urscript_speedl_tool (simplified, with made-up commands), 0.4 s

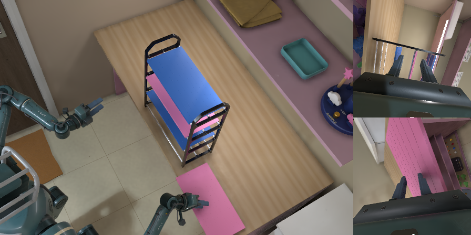R 265 1691 494, 81 58 11, -57 82 -7, 30. L -228 1469 885, 70 6 72, 4 -100 4, 45. Base. Camera 1728, 7 87 49, 100 -8 0

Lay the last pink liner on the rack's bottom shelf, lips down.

right: speedl(in_tool([0.093, 0.029, -0.098, 0.00, 0.00, 0.00]), a=5)
right: rq_move(185)
left: speedl(in_tool([0.000, 0.000, 0.000, 0.00, 0.00, 0.00]), a=5)
left: rq_move(151)
set_base([0.000, 0.000, 0.000])
